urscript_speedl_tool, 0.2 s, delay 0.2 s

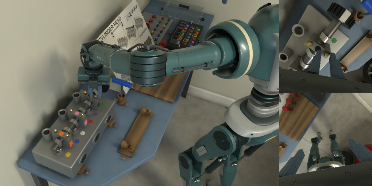R 442 526 1090, 0 100 0, 88 0 47, 110. L -114 773 730, 0 100 0, 100 0 3, 21. Base. Camera 942, 5 72 69, 100 -7 0

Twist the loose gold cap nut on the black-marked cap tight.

speedl(in_tool([0.000, 0.000, 0.000, 0.00, 0.00, 0.00]), a=5) # right
rq_move(0) # right
speedl(in_tool([0.000, 0.000, 0.000, 0.00, 0.00, 0.00]), a=5) # left
rq_move(255) # left
set_base([0.000, 0.000, 0.00])
